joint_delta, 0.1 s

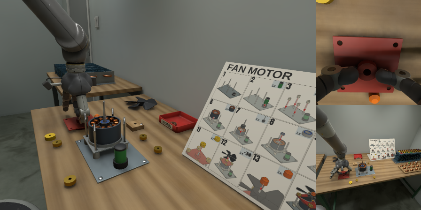R joints 38 21 9 122 -14 44 -121, 450 -210 825, 1 4 -100, 14 99 4, 24, tips 0 -26 158, 30 111 167, 0 21 160, -30 115 165. Torso joints 658. Camera 223 -852 1111, 66 67 -33, 73 -69 5

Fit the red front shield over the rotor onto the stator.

R505481502493496530486485t500508497i500496503m500489495r500498501
